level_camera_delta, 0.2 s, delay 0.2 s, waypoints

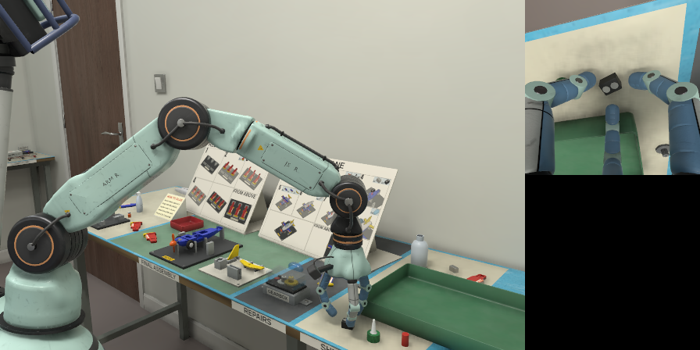R 166 485 882, 1 100 0, -8 0 100, 42, tips 0 -29 147, 25 15 147, -26 15 147. Base. Camera 518, 0 21 98, 100 2 0

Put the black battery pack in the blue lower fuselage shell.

R500512500500500500501t500500500i500500500m500500500 B501501500
